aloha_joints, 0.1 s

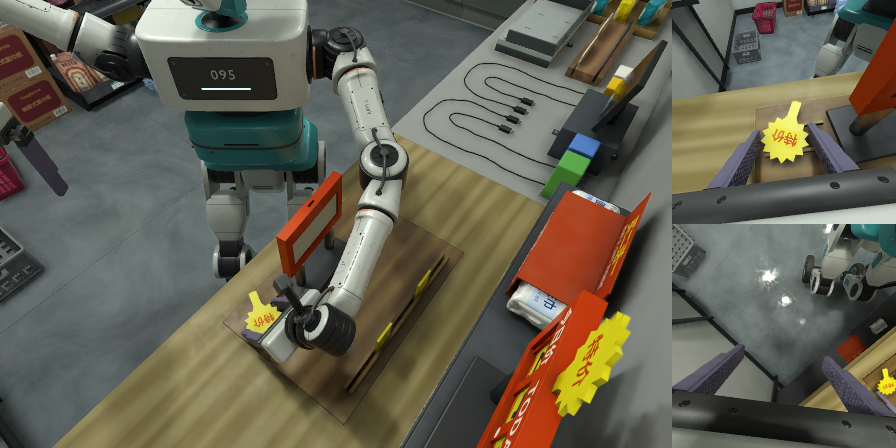R joints -14 129 29 106 -51 89 -149, 382 -335 260, 0 0 -100, 0 100 0, 128. L joints 82 16 -94 38 -50 92 -108, 527 79 29, -40 -53 -74, -79 61 -1, 76. Torso joints 295. Base. Camera 868 224 796, -60 0 -80, 0 100 0
[1.426, 0.286, -1.638, 0.669, -0.871, 1.609, -1.890, 0.60, -0.238, 2.258, 0.501, 1.853, -0.882, 1.547, -2.609, 1.00, 0.295, 0.000, 0.000, 0.000]

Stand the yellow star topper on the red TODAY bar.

[1.482, 0.315, -1.644, 0.743, -0.867, 1.608, -1.825, 0.55, -0.239, 2.253, 0.497, 1.861, -0.888, 1.539, -2.606, 1.00, 0.298, 0.000, 0.000, 0.000]
